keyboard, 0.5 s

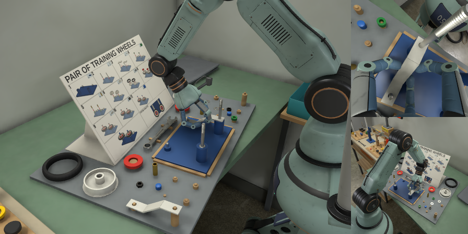R 105 590 905, 57 80 -18, -37 6 -93, 27, tips 0 -26 133, 15 12 130, -16 11 130. Base. Camera 644, 0 53 85, 100 0 0

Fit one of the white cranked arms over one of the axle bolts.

> z25 thumb 0 -16 5 index 17 11 5 middle -14 9 5
